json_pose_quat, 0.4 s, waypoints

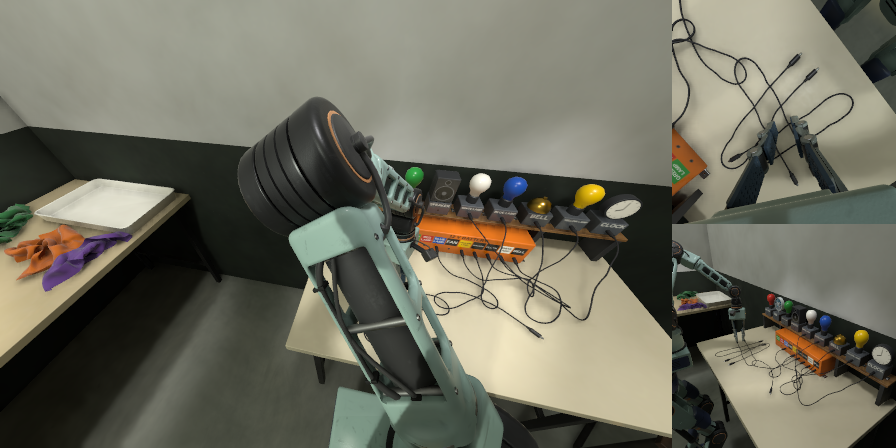R 403 35 929, -7 -16 -99, -91 42 0, 26. Base. Camera 1 151 1512, 72 14 -68, 19 -98 0
{"arm": {"position": [0.403, 0.035, 0.929], "rotation": [0.073, 0.535, -0.840, 0.046], "gripper": 0.026}, "base": [0.000, 0.000, 0.000]}

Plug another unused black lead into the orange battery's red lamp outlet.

{"arm": {"position": [0.331, 0.004, 0.917], "rotation": [0.086, 0.245, -0.966, 0.020]}}
